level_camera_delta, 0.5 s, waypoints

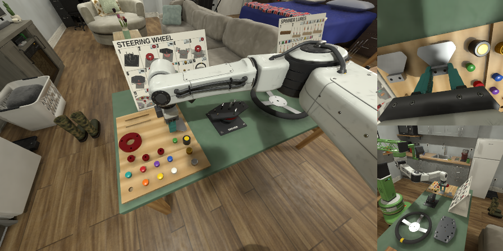R -75 418 336, 0 100 0, 38 0 -92, 38. Base. Camera 443, 0 78 63, 100 0 0

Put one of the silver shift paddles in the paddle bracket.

R502484500500500500489 B500500500
